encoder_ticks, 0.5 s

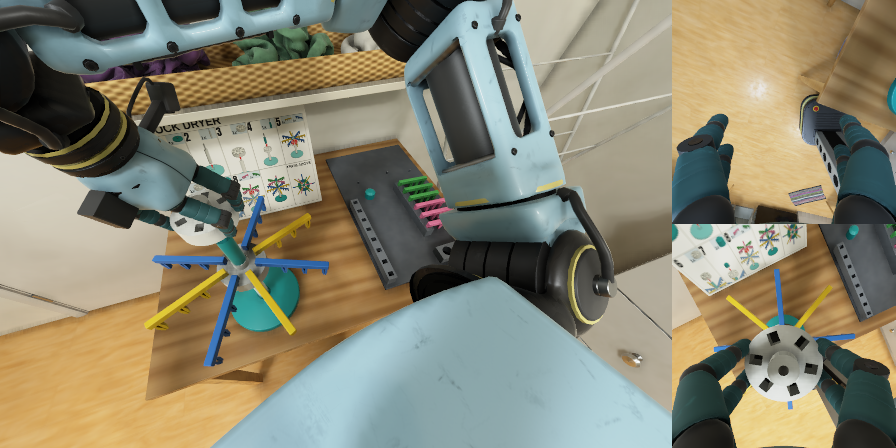R joints 130 15 -94 104 -63 99 41, 366 -19 338, 19 -19 -96, -71 -70 0, 64, tips 19 -40 131, 19 40 131, -19 40 131, -19 -41 131. L joints 23 102 -11 123 -74 94 -60, 354 379 236, 0 0 -100, 0 -100 0, 112, tips 19 66 131, 19 -66 131, -19 -66 131, -19 66 131. Torso joints 632. Base. Head -38 54. Camera 110 -43 573, 46 -36 -81, -62 -79 0
3522,2222,983,3228,1329,3170,2515,64,19,-40,131,19,40,131,-19,40,131,-19,-41,131,2304,3211,1924,3447,1207,3115,1365,112,19,66,131,19,-66,131,-19,-66,131,-19,66,131,632,0,0,2048,1616,2663

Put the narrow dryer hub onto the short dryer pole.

3511,2223,973,3244,1317,3154,2525,49,18,-28,130,21,20,128,-17,22,129,-17,-20,129,2304,3211,1923,3447,1207,3115,1365,112,19,66,131,19,-66,131,-19,-66,131,-19,66,131,632,0,0,2048,1617,2663
